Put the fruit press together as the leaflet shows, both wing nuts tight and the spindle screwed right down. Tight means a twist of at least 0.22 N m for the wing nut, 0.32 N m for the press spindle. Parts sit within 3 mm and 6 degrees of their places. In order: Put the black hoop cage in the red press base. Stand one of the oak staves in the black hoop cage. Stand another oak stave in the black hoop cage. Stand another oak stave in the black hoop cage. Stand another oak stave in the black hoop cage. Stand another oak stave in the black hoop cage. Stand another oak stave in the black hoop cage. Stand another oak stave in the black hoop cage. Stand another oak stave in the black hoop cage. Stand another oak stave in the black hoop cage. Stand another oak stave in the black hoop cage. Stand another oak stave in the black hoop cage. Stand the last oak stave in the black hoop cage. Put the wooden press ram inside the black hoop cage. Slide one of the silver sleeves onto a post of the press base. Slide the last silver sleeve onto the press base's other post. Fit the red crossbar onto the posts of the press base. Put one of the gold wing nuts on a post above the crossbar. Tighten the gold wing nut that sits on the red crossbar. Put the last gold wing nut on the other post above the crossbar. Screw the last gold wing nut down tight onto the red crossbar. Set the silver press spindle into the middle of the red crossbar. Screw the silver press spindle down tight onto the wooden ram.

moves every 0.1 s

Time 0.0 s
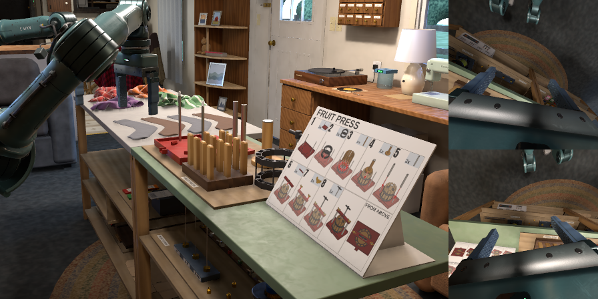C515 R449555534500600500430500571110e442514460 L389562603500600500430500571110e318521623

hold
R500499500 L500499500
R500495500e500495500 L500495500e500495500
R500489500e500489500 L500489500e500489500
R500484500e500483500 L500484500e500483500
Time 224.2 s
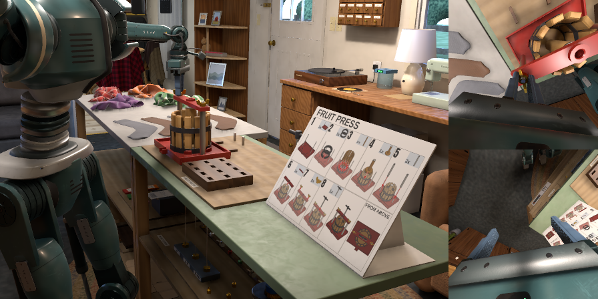C515 R469499469500600500526500596110e401459439 L460575704500600500469500405019e390514678

L500500501500525500500
L499500501500520500500
L499500501500519500500
L499500501500519500500e500501500
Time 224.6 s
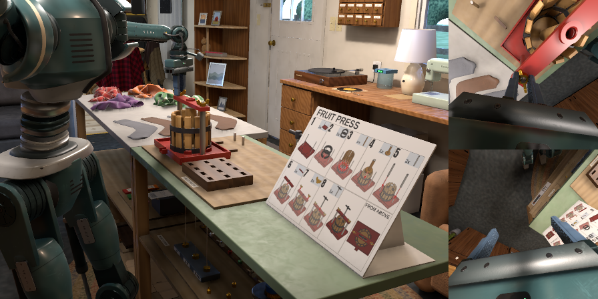C515 R469499469500600500526500596110e401459439 L460575704500600499440500420019e390513678

L500500501501519500500
L500500501501519500500
L500500501500519500500
L500500501500515500500
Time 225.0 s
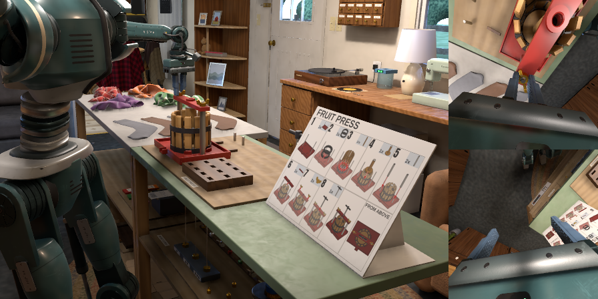C515 R469499469500600500526500596110e401459439 L460575704500600499421500439019e390513678

L500500501501510500500
L500500500500497500500
hold
hold
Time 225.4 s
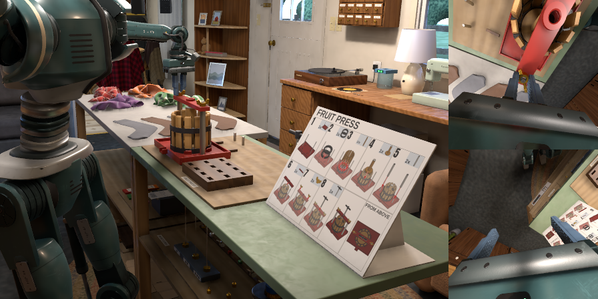C515 R469499470500600500526500596110e401459439 L460575704500600499420500441019e390513678

hold
hold
L500500500500500500513
hold
hold
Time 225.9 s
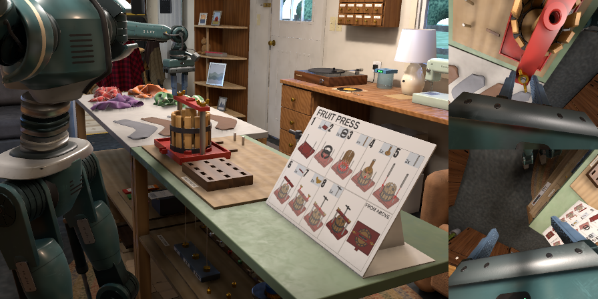C515 R469499469500600500526500596110e401459439 L460575704500600499420500440032e390513678

hold
L500497500
L500488500
L503478498500501500506
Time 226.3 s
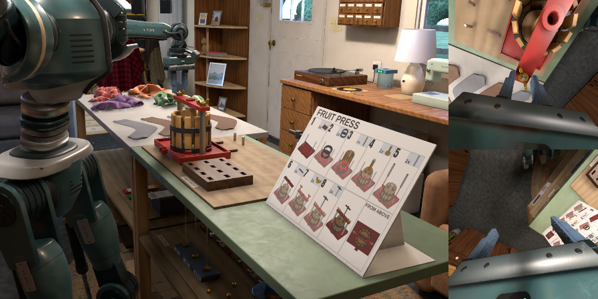C515 R469499470500600500526500596110e401459439 L460571704500600499420500441032e390512678

L510470492499501499500e504497502
L520471483497502498500e511499506
L533484473496502498500e520501508
L542499466497502498500e528502510
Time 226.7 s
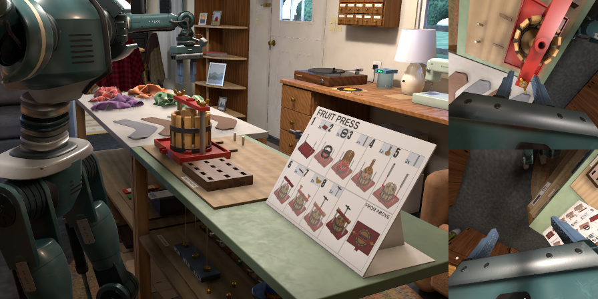C515 R469499469500600500526500596110e401459439 L470562696503600495418500443038e395511679

L546506463497502498500e532503510
L546507463496502497500e534503509
L546507462496503497500e538501508
L545507462496503497500e539501506
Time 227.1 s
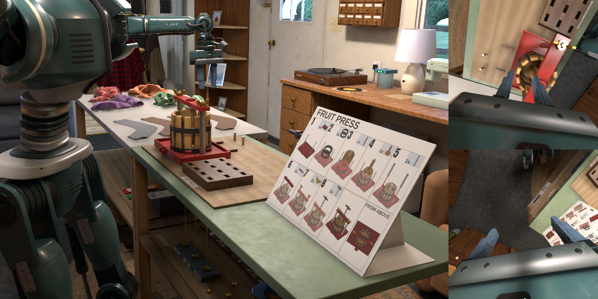C515 R469499470500600499526500596110e401459439 L489565680506599490416500446038e409512683

L545507462496502498500e541501504
L546506463496502497500
L546506463497502497500
L545507463497502497500
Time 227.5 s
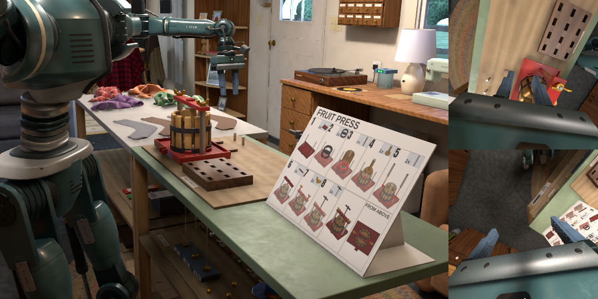C515 R469499470500600499526500596110e401459439 L508568664509599485414500448038e427512684

L545507462496502498500
L545506463496503498500
L546506463496503497500
L546506463496502497500
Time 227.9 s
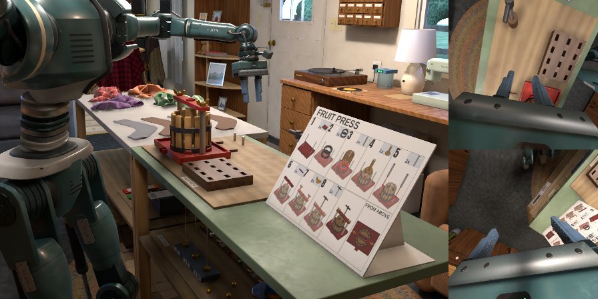C515 R469499469500600499526500596110e401459439 L527571648511597479412500452038e447511679

L546506462496502497500
L545506462497502498500
L545506463497502498500e544500474
L545507463496502497500e542500471
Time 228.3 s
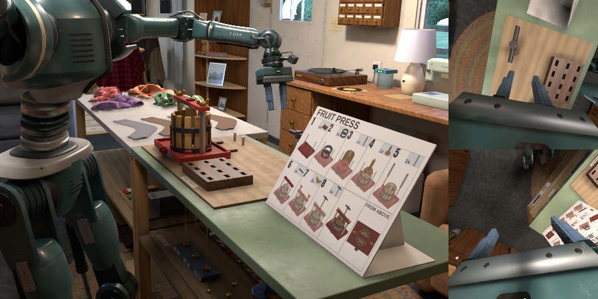C515 R469499469500600499526500596110e401459439 L546573632512596474411499454038e466512669

L545510464496502497500
L539514468497502497500
L526521479497502498500
L513524490
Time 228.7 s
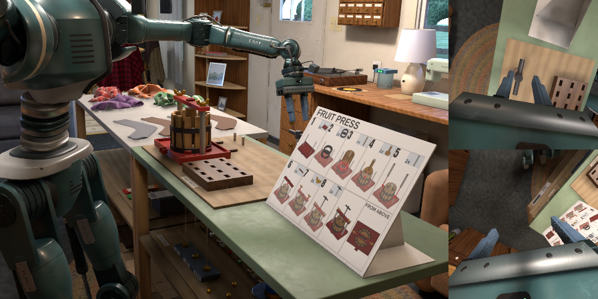C515 R469499469500600500526500596110e401459439 L560580620514594469410499457038e480515656

L505519498
L501509500500500499500
L500503501
hold
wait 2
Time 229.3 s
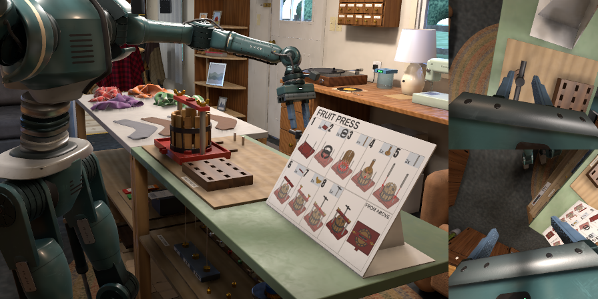C515 R469499469500600500526500596110e401459439 L560584620515594469410500457038e481517654

hold
L500507502
L500515503
L500520502
L501520501
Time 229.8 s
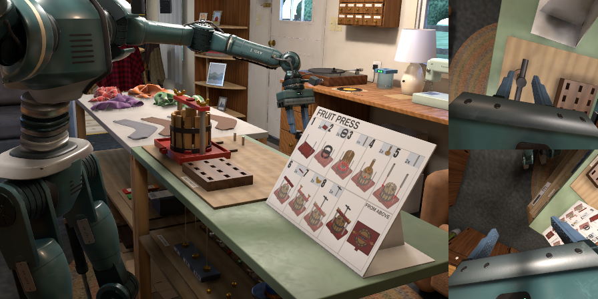C515 R469499470500600500526500596110e401459439 L561589620515594469410500457038e482520654

L500515500
L500509500
hold
L500501500
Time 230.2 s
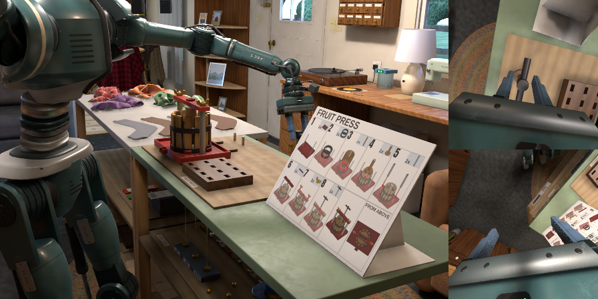C515 R469499469500600500526500596110e401459439 L561593621515594469410500457038e482522652

hold
L500500500500500500462
hold
hold
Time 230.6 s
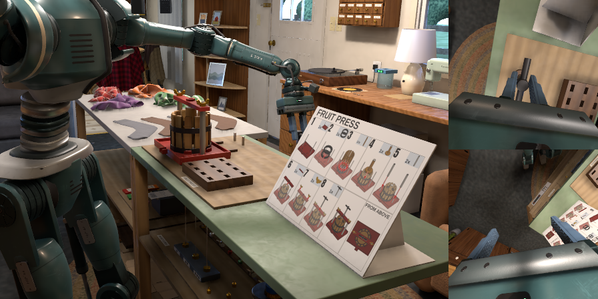C515 R469499469500600500526500596110e401459439 L561593621515594469410500457022e482522652

hold
hold
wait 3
L499491500
L499479500
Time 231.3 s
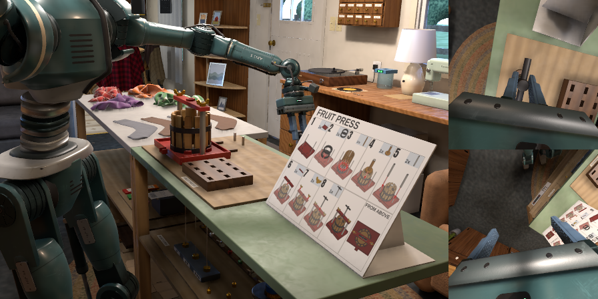C515 R469499469500600500526500596110e401459439 L561592621515594469410500457021e482521653

L500461500
L499449501
L493444505499499500500
L485448510500497500500
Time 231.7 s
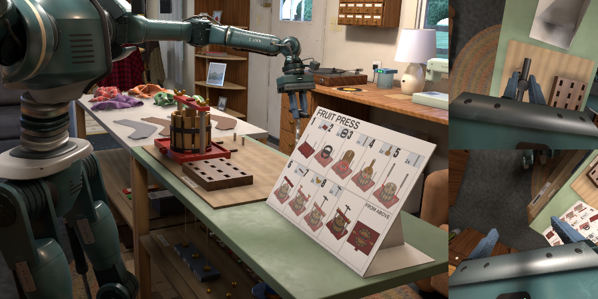C515 R469499469500600500526500596110e401459439 L559574621515594469410500457021e479514657

L473458518500496500500
L463468524500497500500
L457477528500497500500
L456480529500497500500
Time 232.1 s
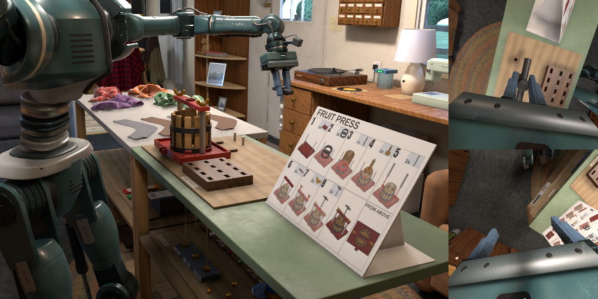C515 R469499470500600500526500596110e401459439 L546559631517594470412501452021e465510670

L455481529500497501500
L455481528499497501500
L455481528499497500500
L455481529500497500500
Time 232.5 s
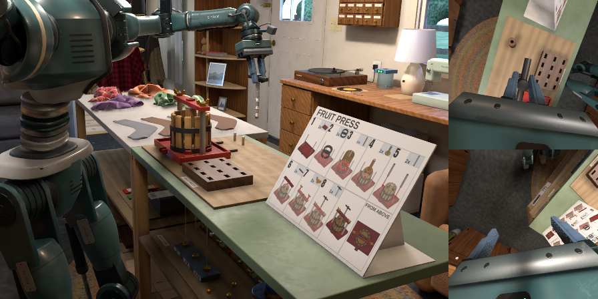C515 R469499469500600500526500596110e401459439 L527552643518594470415500448021e446510680

L454481529500497501500e454507510
Re500502500 L454481529500497501500e456511507
L455481529500497500500e457512504
L455481529500497500500
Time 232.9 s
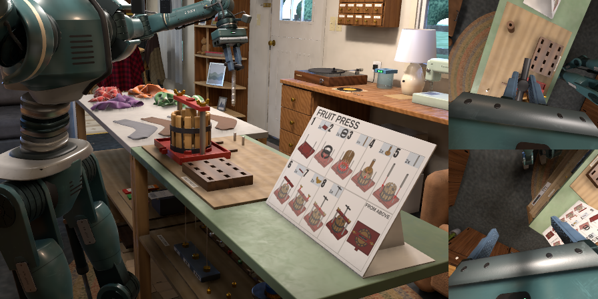C515 R469499470500600500526500596110e401459439 L508544655520594471417500444021e427514684

L455482529500496501500
L455482529500496501500
L455481529500497500500e460502495
L456482528500498500500e459490494
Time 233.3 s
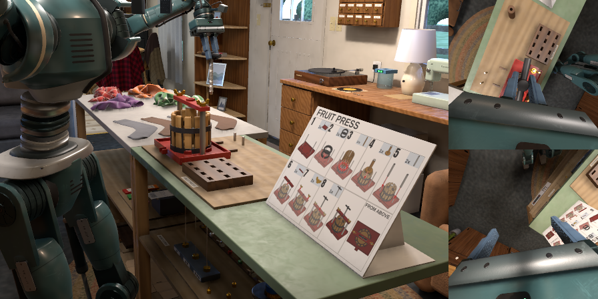C515 R469499470500600500526500596110e401459439 L489537668521594472421500439021e410517683

L458487527500497501500e457479492
L463494524500497501500e459476488
L476506516500498500500e470485490
L488518508500499500500
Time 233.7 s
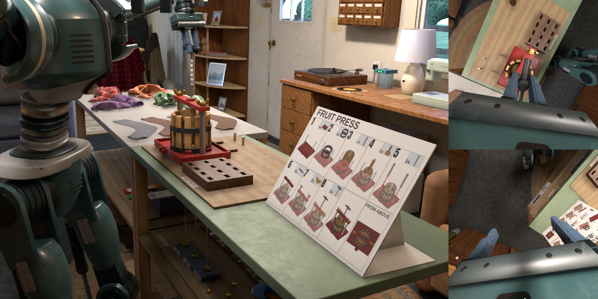C515 R469499470500600500526500596110e401459439 L474535678522594473423500436021e394509679

L496518502
L499511501
hold
L500500500
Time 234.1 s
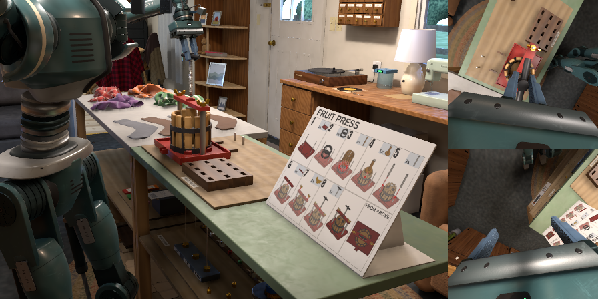C515 R469499469500600500526500596110e401459439 L473540678522594473423500436021e392510678

hold
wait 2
L499504500
L499509501
L499512501
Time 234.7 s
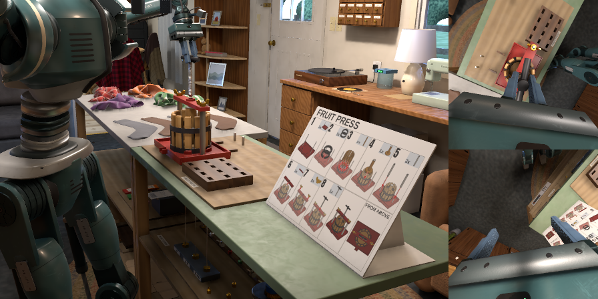C515 R469499470500600500526500596110e401459439 L473543678522594473423500436021e391510678

L500512500
L500509500
L500506500500501500500
L499503499500508500500
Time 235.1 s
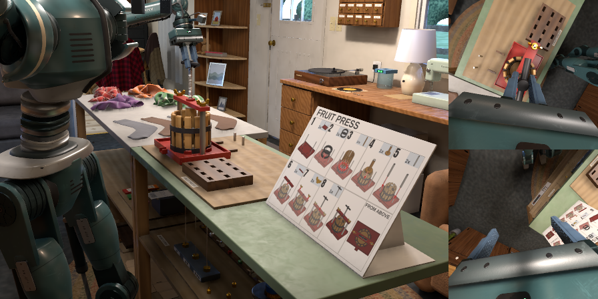C515 R469499469500600500526500596110e401459439 L473547678521594473422499437022e390511678

L498500499500515500500
L499499500500518500500
L499499500500519500500e509504504
L498499500500519500500
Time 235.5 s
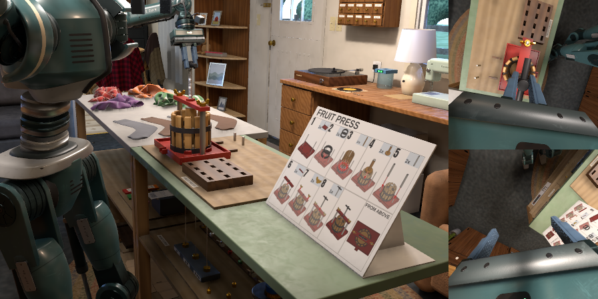C515 R469499469500600500526500596110e401459439 L473547678514594468409500459021e393511679

L498499500500519500500
L498499500500519500500e508494504
Re500498500 L498499500500519500500e508488503
L498499500500519500500e507485502
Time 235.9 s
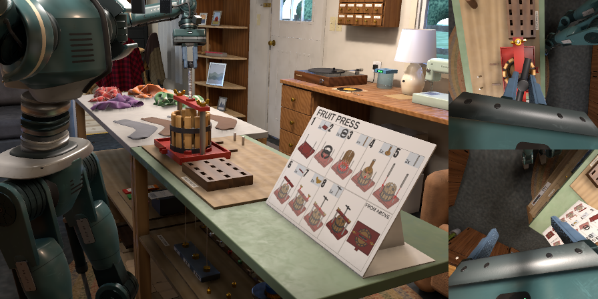C515 R469499469500600500526500596110e401459439 L472547678505594466401500486021e397509680

L498499500500519500500e509484502
L498499500500519500500
L498499500500517500500e509491502
L499499500500511500500
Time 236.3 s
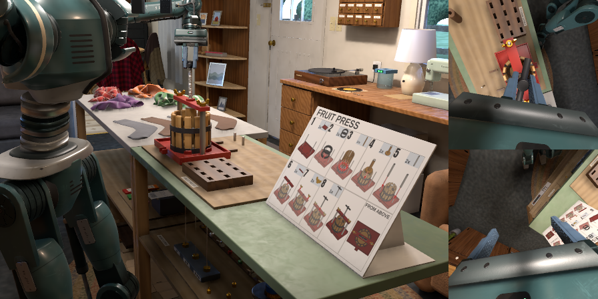C515 R469499470500600499526500596110e401459439 L471547678496594466401500511021e401505681

hold
hold
hold
L500500500500500500540
L500500500500500500540
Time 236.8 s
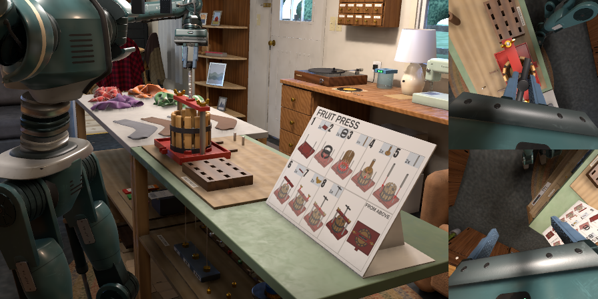C515 R469499470500600500526500596110e401459439 L471547678496594466401500513025e401504681

L500500500500500500540
L500500500500500500540
L500500500500500500535
hold
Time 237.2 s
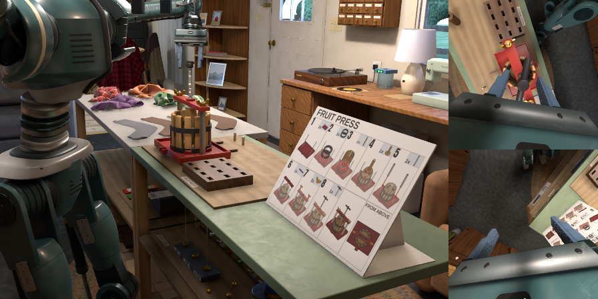C515 R469499469500600500526500596110e401459439 L471547678496594466401500513061e401504681

hold
hold
hold
hold
L500500501502500500500
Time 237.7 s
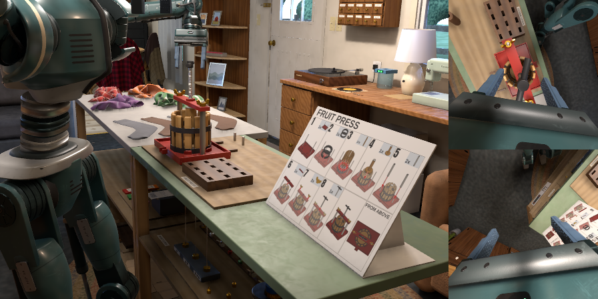C515 R469499469500600500526500596110e401459439 L471547678496594466401500513078e401504681

L500500502507500499500
L500499503512500498500
L500499504515500498500
L501499504515500498500
